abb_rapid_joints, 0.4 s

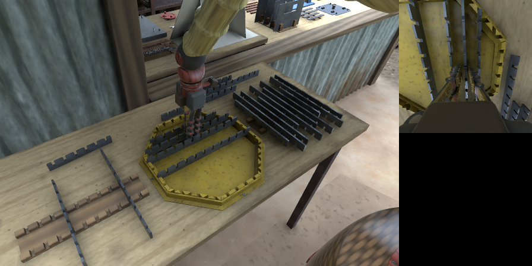R joints -3 56 9 80 0 34 -92, 716 39 43, 1 0 -100, 100 9 1, 18. Torso joints 385. Base. Camera 141 358 662, 61 -38 -69, -50 -86 3
MoveAbsJ [-3.2,55.7,9.0,80.0,0.0,34.4,-92.1], vmax, fine, tool0;
g_MoveTo 18.0;
Set_torso [384.6];
Set_base [0.0,0.0,0.0];

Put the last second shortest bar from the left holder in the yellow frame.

MoveAbsJ [-5.9,49.4,8.9,84.0,-0.2,36.7,-84.3], vmax, fine, tool0;
